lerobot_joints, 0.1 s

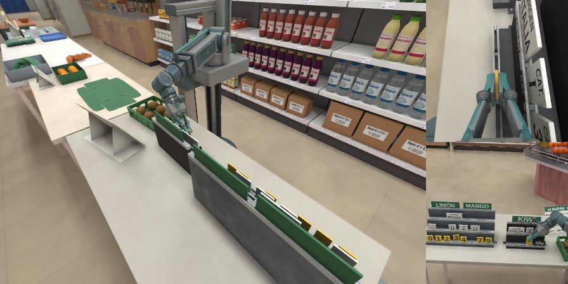R joints 67 83 23 25 40 -70 103, 395 -467 89, 66 0 -75, -1 -100 0, 4. Torso joints 649. Camera 993 -832 594, -59 50 -64, 67 75 -3
{"j1.pos": 67.4, "j2.pos": 83.2, "j3.pos": 23.4, "j4.pos": 24.6, "j5.pos": 40.4, "j6.pos": -69.8, "j7.pos": 103.1, "grip.pos": 4, "t1.pos": 649.3}

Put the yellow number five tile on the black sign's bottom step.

{"j1.pos": 67.4, "j2.pos": 81.9, "j3.pos": 24.2, "j4.pos": 25.4, "j5.pos": 40.7, "j6.pos": -68.8, "j7.pos": 102.2, "grip.pos": 0, "t1.pos": 649.3}
